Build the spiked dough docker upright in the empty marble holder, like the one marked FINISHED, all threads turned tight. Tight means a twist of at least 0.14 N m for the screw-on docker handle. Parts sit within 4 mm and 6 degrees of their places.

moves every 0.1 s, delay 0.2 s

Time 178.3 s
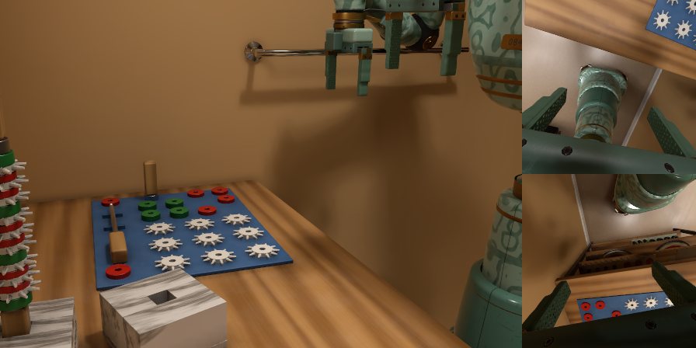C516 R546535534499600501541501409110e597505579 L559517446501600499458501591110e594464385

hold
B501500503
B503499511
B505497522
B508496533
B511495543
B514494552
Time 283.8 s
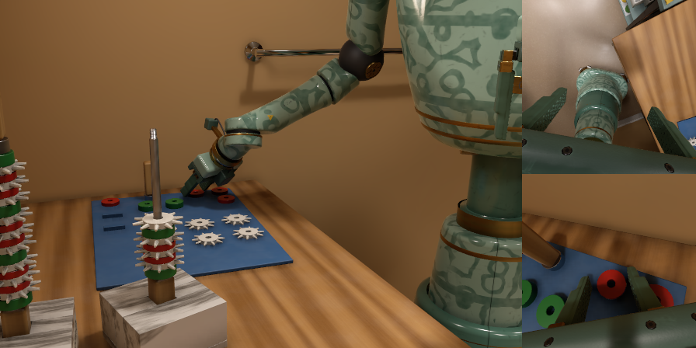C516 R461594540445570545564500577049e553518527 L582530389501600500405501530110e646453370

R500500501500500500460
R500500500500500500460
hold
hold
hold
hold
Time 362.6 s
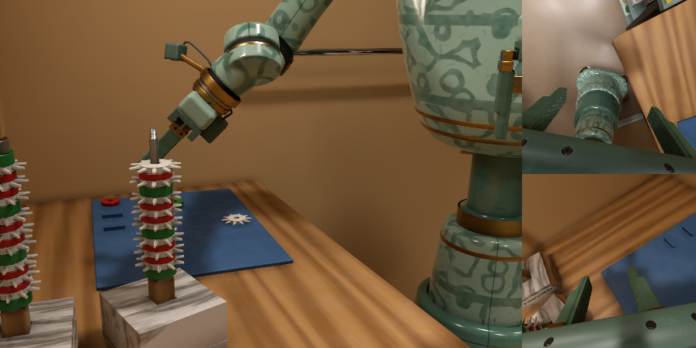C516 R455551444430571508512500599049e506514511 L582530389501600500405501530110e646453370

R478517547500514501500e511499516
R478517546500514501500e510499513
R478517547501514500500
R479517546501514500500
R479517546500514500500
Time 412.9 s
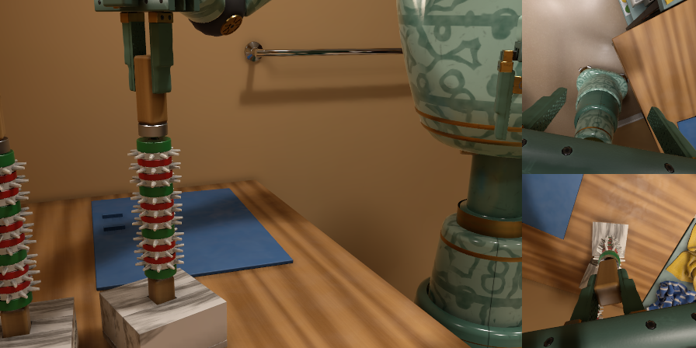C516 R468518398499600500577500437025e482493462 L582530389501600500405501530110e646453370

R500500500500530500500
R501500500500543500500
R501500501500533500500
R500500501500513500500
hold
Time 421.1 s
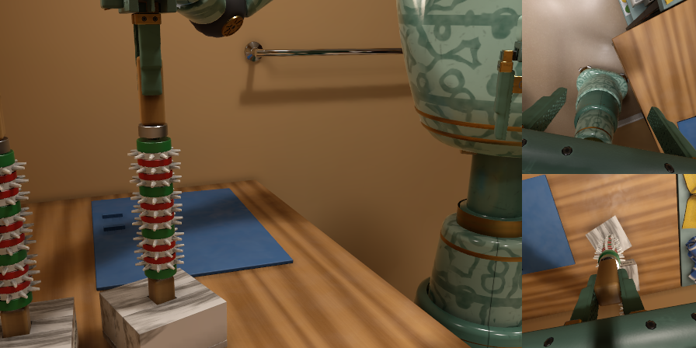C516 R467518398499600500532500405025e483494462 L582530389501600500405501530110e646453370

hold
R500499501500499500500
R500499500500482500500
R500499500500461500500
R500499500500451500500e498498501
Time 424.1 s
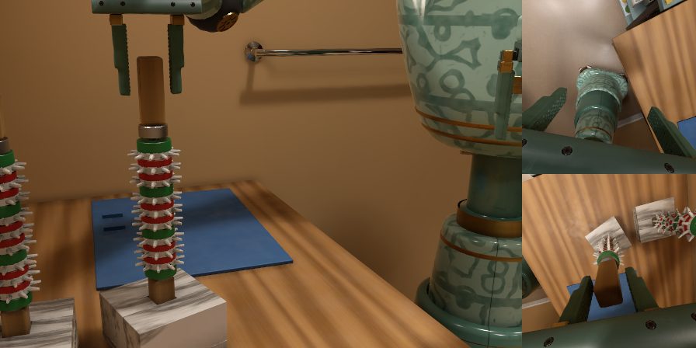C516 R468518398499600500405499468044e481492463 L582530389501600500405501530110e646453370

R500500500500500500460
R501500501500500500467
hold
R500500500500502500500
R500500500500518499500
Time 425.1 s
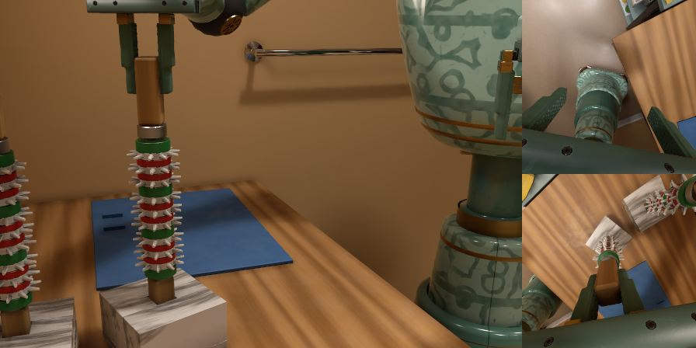C516 R468518398500600500401500514025e483494462 L582530389501600500405501530110e646453370

R500500500499551500500
R500500500500551500500
R500500500500552500500
R500500500499551500500
R500500500500551501500
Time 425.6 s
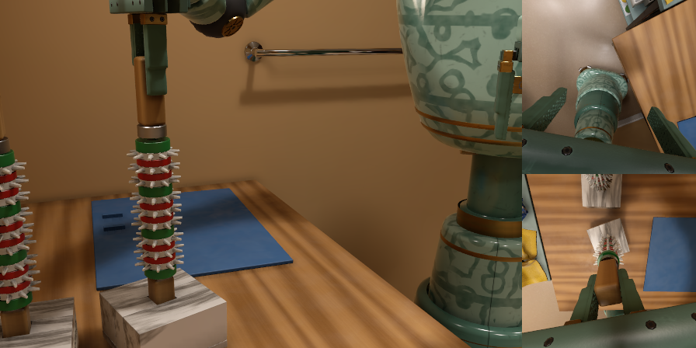C516 R468518398500600500465500594025e483494462 L582530389501600500405501530110e646453370

R499500500500550500500
R499500500500540500500
R500500501500527501500
R500500501500519501500
R500500501500517501500
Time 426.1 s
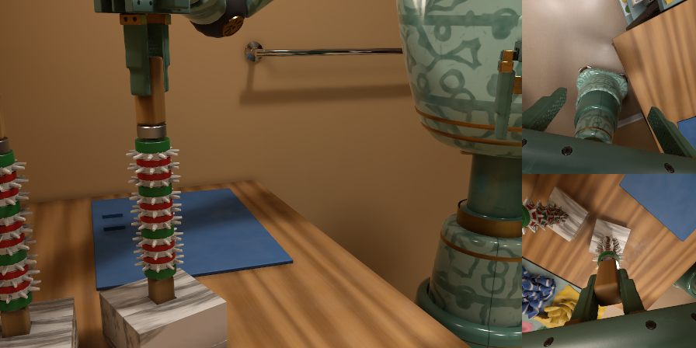C516 R468518398500600500548500588025e483494462 L582530389501600500405501530110e646453370

R500500500500517501500
R499500500500518501500
R499500501500528501500
R499500501500542501500
R500500501500549501500
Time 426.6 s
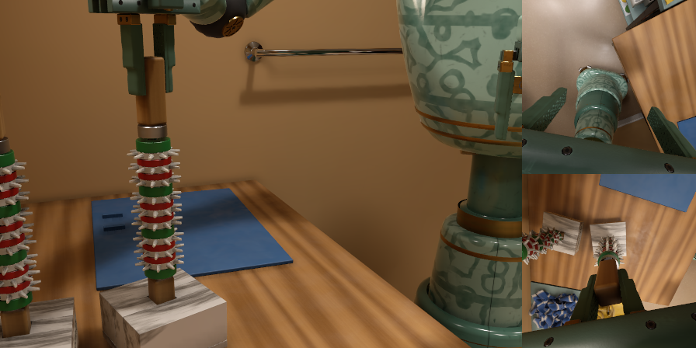C516 R468518398500600500572501569025e483494462 L582530389501600500405501530110e646453370

R500500501500551501500
R500500500501552500500
R499500500501552500500
R500500501501551500500
R500500501500551500500
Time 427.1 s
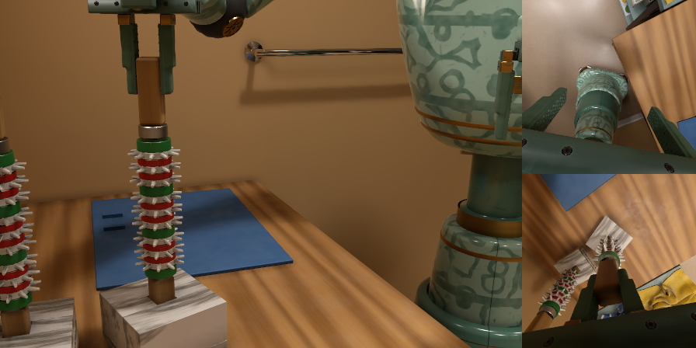C516 R468518398500600499599500487025e483494462 L582530389501600500405501530110e646453370

R500500501501552500500
R500500501501550500500
R501500501501533500500
R501500501500514500500
hold
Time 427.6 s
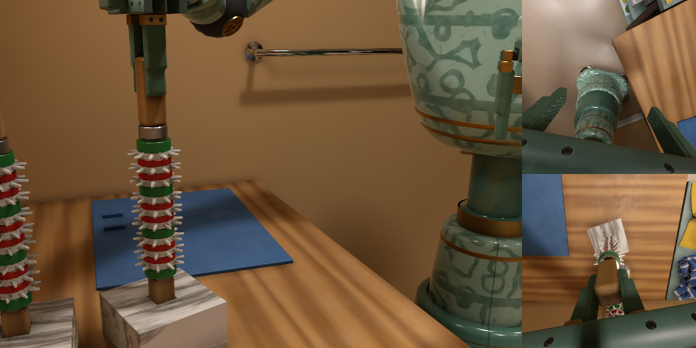C516 R467518398500600500540500408025e483494462 L582530389501600500405501530110e646453370

hold
hold
hold
R500500501501500500519
hold
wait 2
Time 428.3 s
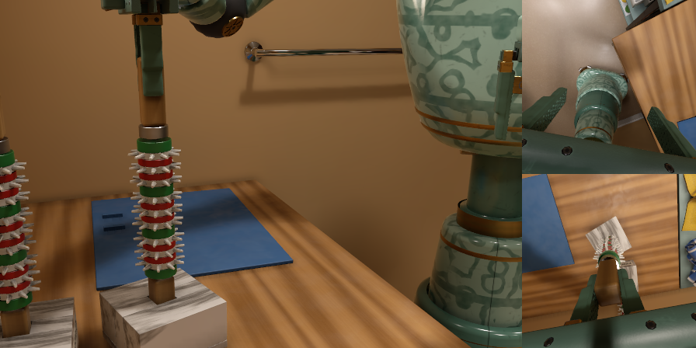C516 R468518398499600500534500406031e483494462 L582530389501600500405501530110e646453370

R501499500500491500500
R501499500500471500500
R500500500500455500500
R500500500499450500500e499499501
R500499500499449500500
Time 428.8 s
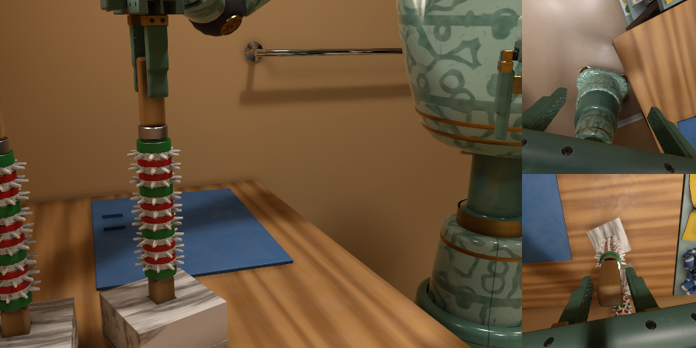C516 R468518398500600500552501415044e482493462 L582530389501600500405501530110e646453370

R500499501500449501500
R500499501500449501500
R500500500500448500500
R500500500500448500500
R500500500500448500500
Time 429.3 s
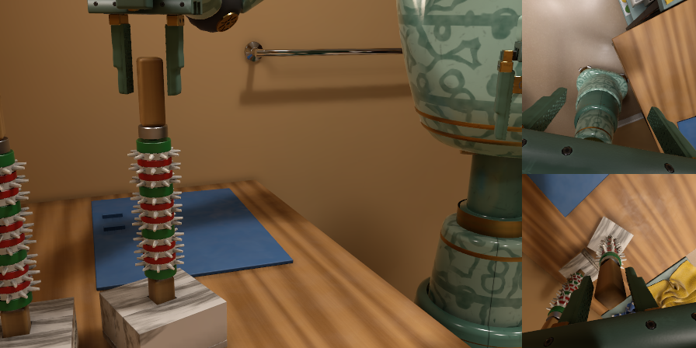C516 R468518398499600500600501495044e481492463 L582530389501600500405501530110e646453370

R501499500500448500500
R501499500500449501500
R500500501500449501500
R500500501500448500500
R500499500500448500500
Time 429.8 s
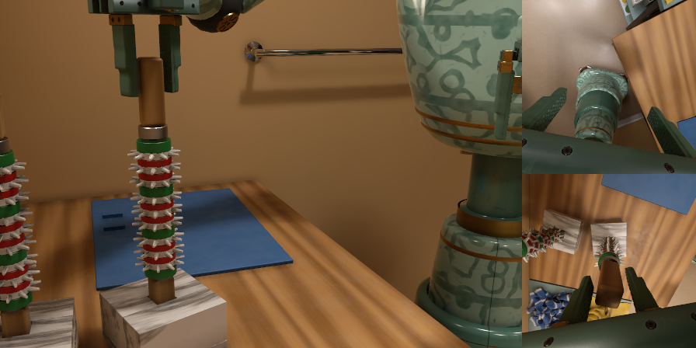C516 R468518398499600499560501580044e481492463 L582530389501600500405501530110e646453370

R501499500500448500500
R501500500500449500500
R500500500499449500500
R500499501499449500500
R500499501500448500500
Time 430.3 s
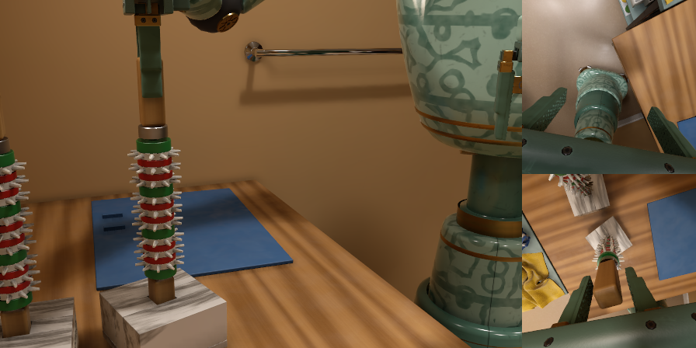C516 R468519398500600499466500594044e481492463 L582530389501600500405501530110e646453370

R500499500500448501500
R501500500500448500500
R501500501500448500500
R500499501500449500500
R500499500500457500500
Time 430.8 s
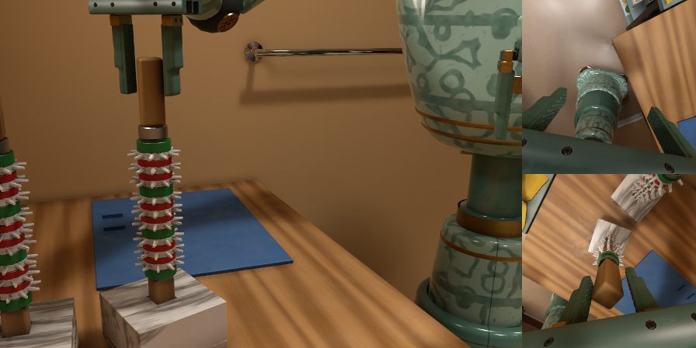C516 R468519398500600500403500524044e481492463 L582530389501600500405501530110e646453370

R500500500500477500500
R501500500499493500500
hold
R500499501500500500460
R500499501500500500460
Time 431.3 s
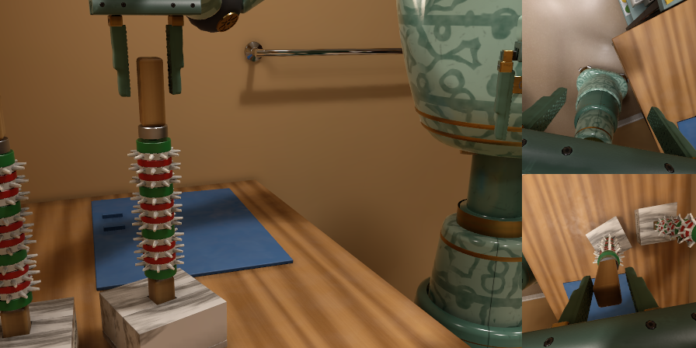C516 R468519398500600499406500465044e481492463 L582530389501600500405501530110e646453370

R500500500500501500461
hold
R500500500500508500500
R500500500500528500500
R500500500500545500500
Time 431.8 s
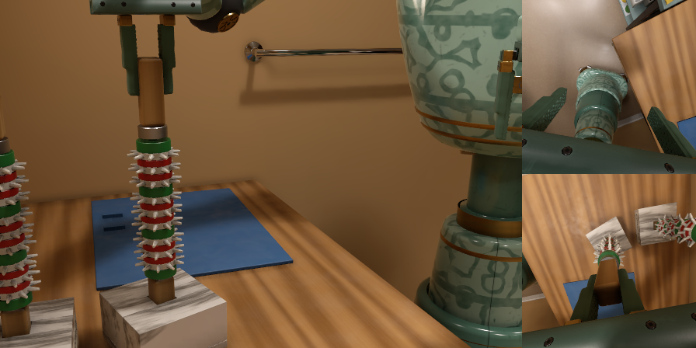C516 R468518398500600499406500467025e481492463 L582530389501600500405501530110e646453370

R500500500500550500500
R500500500500551500500
R500500501500551500500
R500500501500546500500
R500500500500533500500
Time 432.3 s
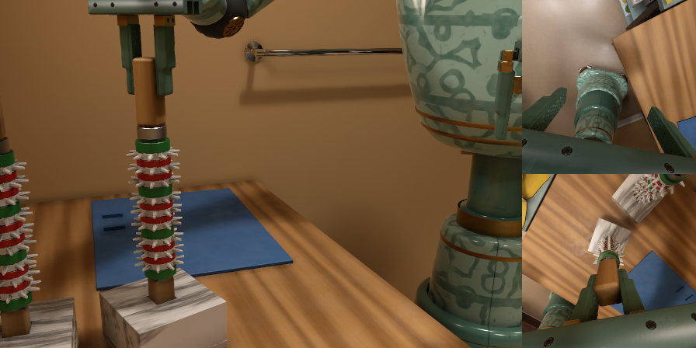C516 R468518398500600499413500549025e483494462 L582530389501600500405501530110e646453370

R500500500500522500500
R500500500500518500500
R500500500500517500500
R500500500500516500500
R500500500500522500500
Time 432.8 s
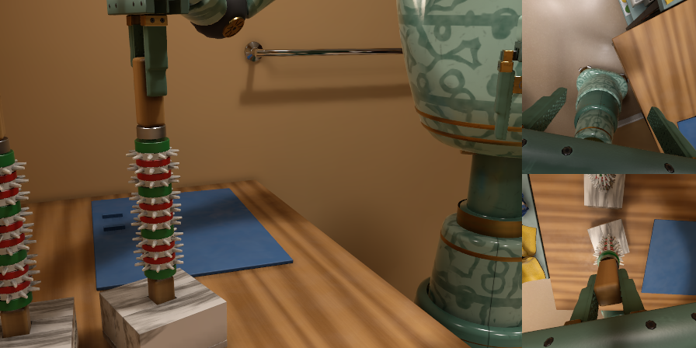C516 R468518398500600499448500585025e483494462 L582530389501600500405501530110e646453370

R500500501500536500500
R500500501500547500500
R500500501500550500500
R500500500500551500500
R500500500500552500500
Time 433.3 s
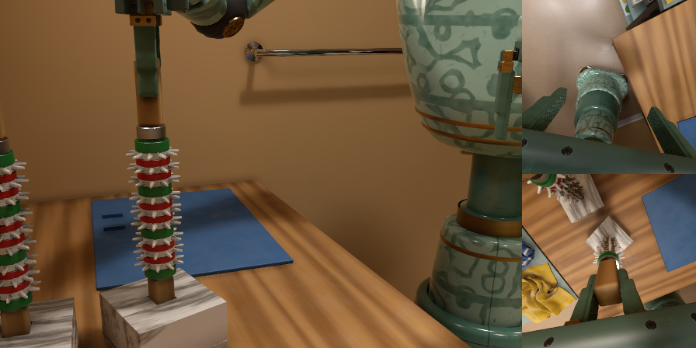C516 R468519398500600499512501599025e483494462 L582530389501600500405501530110e646453370

R500500500500552500500
R500500501500551500500
R500500501500551500500
R500500501500552500500
R500500500500552500500
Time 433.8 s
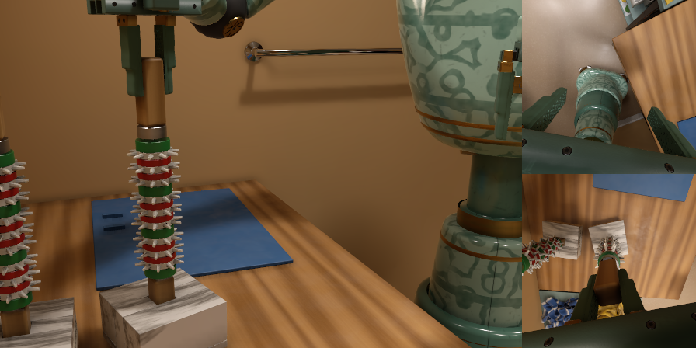C516 R468519398499600499589501546025e483494462 L582530389501600500405501530110e646453370

R500500500500551500500
R500500500500546500500
R500500501500533500500
R500500501500522501500
R500500501500517501500
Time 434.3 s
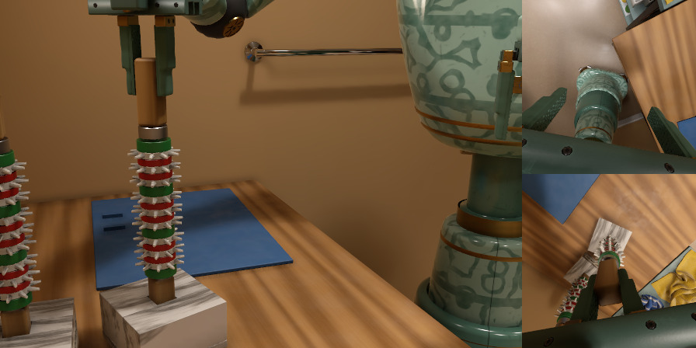C516 R468519398500600500593500464025e483494462 L582530389501600500405501530110e646453370

R500500500500517500500
R500500500500517500500
R500500500500522500500
R500500501500535500500
R501500501500538500500
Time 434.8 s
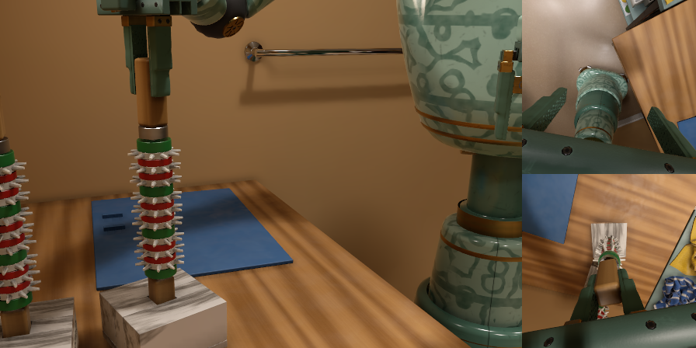C516 R467519398500600500571500429025e483494462 L582530389501600500405501530110e646453370

R501500501500523500500
hold
R500500500
hold
hold
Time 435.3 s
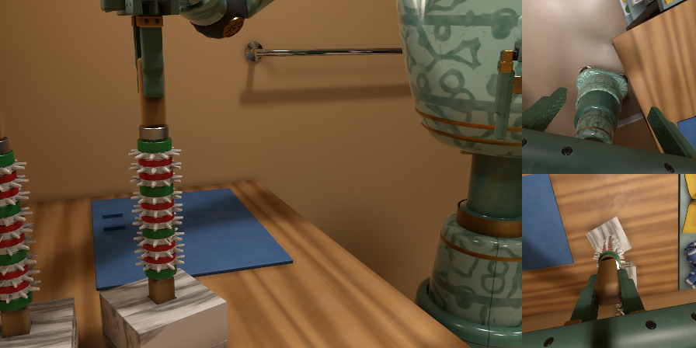C516 R468519398500600500537500407025e483494462 L582530389501600500405501530110e646453370

R500500501500500500519
hold
hold
hold
R501499500500492500500
R501499500500472500500
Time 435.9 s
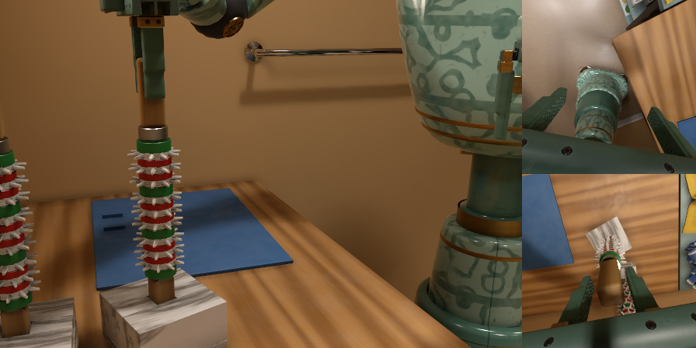C516 R467519398500600500537500407044e483494462 L582530389501600500405501530110e646453370

R500500500500455501500
R500500500500450501500
R500499500500449500500
R500499500500448500500
R500500500499448500500
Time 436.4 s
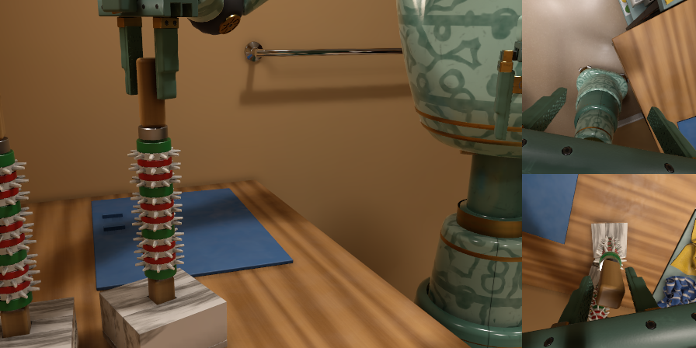C516 R467519398499600500587501450044e481492463 L582530389501600500405501530110e646453370

R501499501500449500500
R501499501500457500500
R500499500500477500500
R500500500500493500500
hold
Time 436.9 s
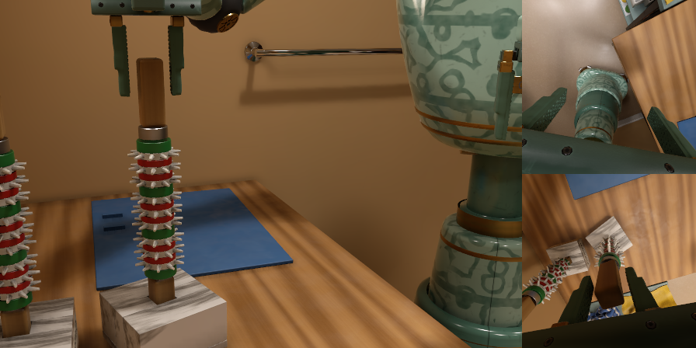C516 R468519398500600499594501535044e481492463 L582530389501600500405501530110e646453370

R501500501500500500460
R501500501500500500460
R500499500500501500474
hold
R500499500500508500500
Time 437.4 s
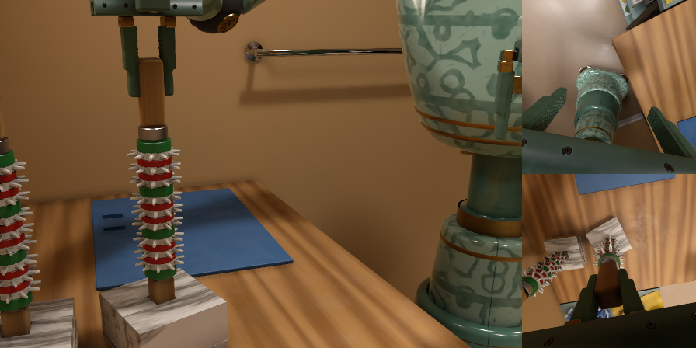C516 R468519398499600499593501537025e481492463 L582530389501600500405501530110e646453370

R500499501500526500500
R500499501500542500500
R500500500500547500500
R500500500500540500500
R500499500500521500500
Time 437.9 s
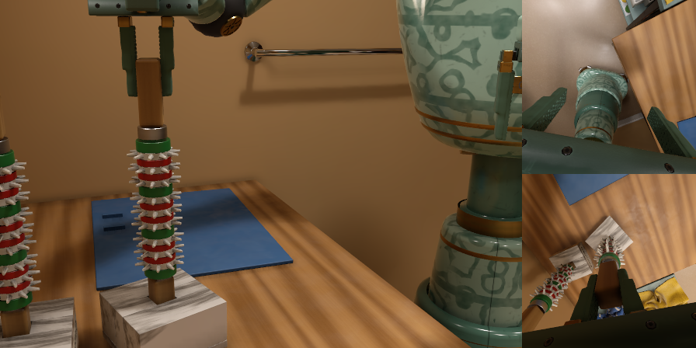C516 R467519398500600499600500501025e483494462 L582530389501600500405501530110e646453370

hold
hold
hold
R501499501500510500500
R501499501500521500500
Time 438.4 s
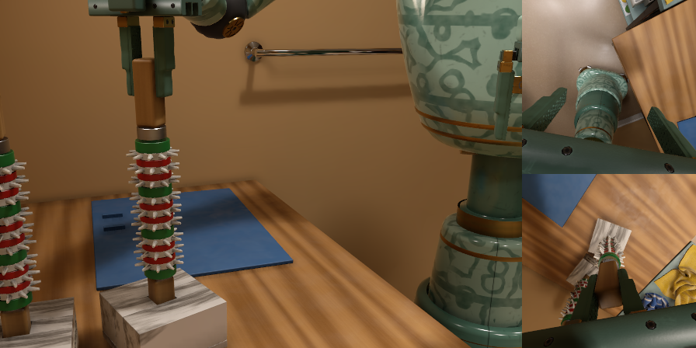C516 R467519398500600500594500465025e483494462 L582530389501600500405501530110e646453370

R500499501500524500500
R500499500500524500500
R500499500500524500500
R500499500500522500500
R500499501500514500500
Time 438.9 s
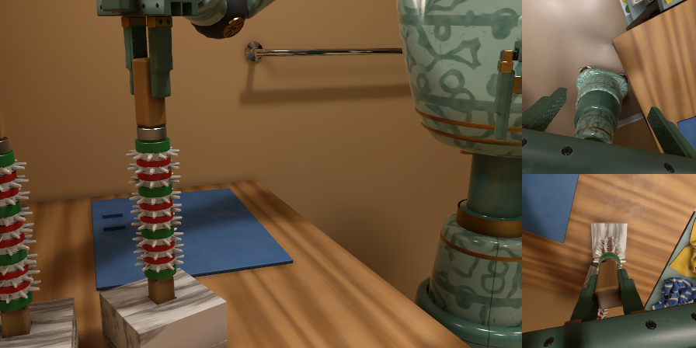C516 R468519398500600500571500430025e483494462 L582530389501600500405501530110e646453370

hold
hold
R500499500500501500535
hold
hold
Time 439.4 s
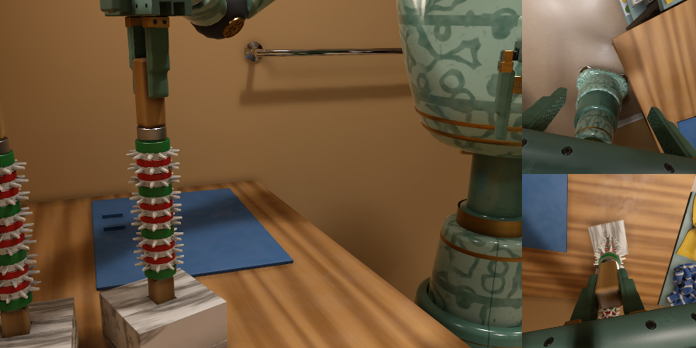C516 R468519398500600500562500422027e483494462 L582530389501600500405501530110e646453370

hold
hold
R501494501500498500500
R501487501500496500500
R500477500500494500500
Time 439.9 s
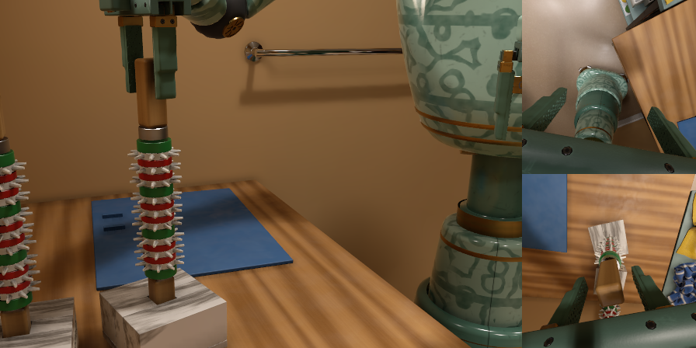C516 R468519398500600500562500421060e483494462 L582530389501600500405501530110e646453370

R499478500500494500500
R500488500
hold
hold
hold
